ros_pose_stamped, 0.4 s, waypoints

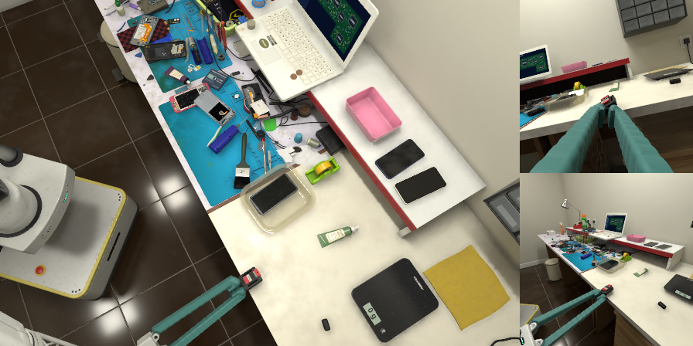R 969 -57 4, 62 78 -11, 71 -61 -36, 7. Camera 1048 -115 1179, -8 35 -93, 96 27 1
pose: {position: {x: 0.9689, y: -0.0573, z: 0.0043}, orientation: {x: -0.718, y: -0.196, z: -0.539, w: 0.395}}
gripper: {position: 0.0068}

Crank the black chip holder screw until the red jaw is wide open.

pose: {position: {x: 0.9731, y: -0.0609, z: 0.0020}, orientation: {x: -0.641, y: -0.382, z: -0.639, w: 0.187}}
gripper: {position: 0.0000}
